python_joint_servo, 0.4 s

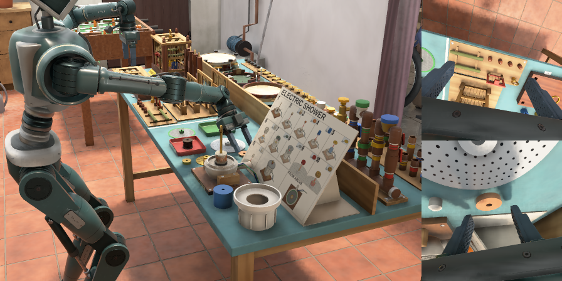R joints 79 12 -105 50 -124 87 -62, 626 -242 34, 20 -61 -77, 95 31 0, 58. L joints 109 71 -91 122 -75 101 -127, 360 294 253, 0 0 -100, 0 100 0, 110. Torso joints 384. Base. Camera -124 -1718 791, 35 84 -41, 92 -39 0
right.servo_j([1.380, 0.210, -1.836, 0.864, -2.166, 1.514, -1.084])
right.gripper.move(0.058)
left.servo_j([1.909, 1.231, -1.593, 2.123, -1.317, 1.762, -2.225])
left.gripper.move(0.110)
torso.move(0.384)
base.move(0.000, 0.000, 0.000)

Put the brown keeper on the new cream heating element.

right.servo_j([1.351, 0.191, -1.841, 0.822, -2.172, 1.480, -1.081])
right.gripper.move(0.007)
